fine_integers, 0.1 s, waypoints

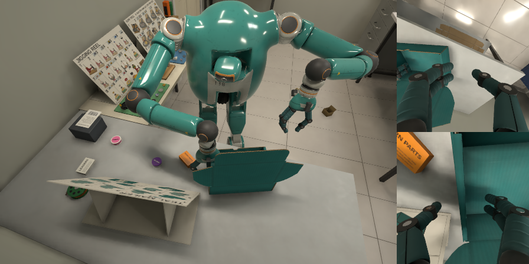R 491 -121 834, 11 1 -99, 0 100 1, 81, tips 0 -50 146, 12 49 146, -12 48 147. L 381 214 957, 21 -13 -97, 2 99 -13, 34, tips 0 26 145, 12 -25 147, -12 -25 146. Base. Camera 894 -148 1580, -64 -1 -77, 4 100 -4
49115,-12079,83417,63,30347,96,8135,0,-4984,14552,1152,4877,14645,-1151,4846,14651,38116,21362,95663,141,29189,-1896,3390,0,2569,14532,1152,-2541,14694,-1152,-2519,14646,0,0,0

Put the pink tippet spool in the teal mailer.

47195,-14058,90087,62,30335,178,8191,0,-4970,14544,1152,4917,14643,-1151,4917,14641,38116,21363,95667,112,29240,-1859,3376,0,2559,14491,1151,-2505,14686,-1151,-2570,14638,-50,79,-1
